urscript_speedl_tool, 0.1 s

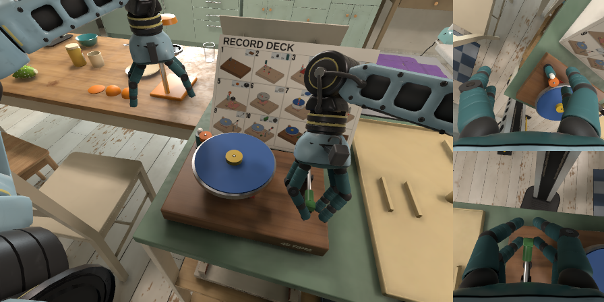R 151 350 201, -7 83 -56, -99 2 15, 13, tips 19 -14 131, 19 14 131, -19 15 131, -19 -15 131. L -151 279 460, 0 100 0, 95 0 31, 112, tips 19 66 131, 19 -66 131, -19 -66 131, -19 66 131. Base. Camera 490, 0 72 70, 100 0 0

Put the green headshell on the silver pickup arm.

speedl(in_tool([0.000, 0.000, 0.000, 0.00, 0.00, 0.00]), a=5) # right
rq_move(218) # right
set_thumb([0.000, -0.036, 0.002]) # right
set_index([0.000, 0.040, 0.000]) # right
set_middle([0.000, 0.041, 0.005]) # right
set_ring([0.000, -0.042, 0.005]) # right
speedl(in_tool([0.000, 0.000, 0.000, 0.00, 0.00, 0.00]), a=5) # left
rq_move(0) # left
set_thumb([0.000, 0.000, 0.000]) # left
set_index([0.000, 0.000, 0.000]) # left
set_middle([0.000, 0.000, 0.000]) # left
set_ring([0.000, 0.000, 0.000]) # left
set_base([0.000, 0.000, 0.00])
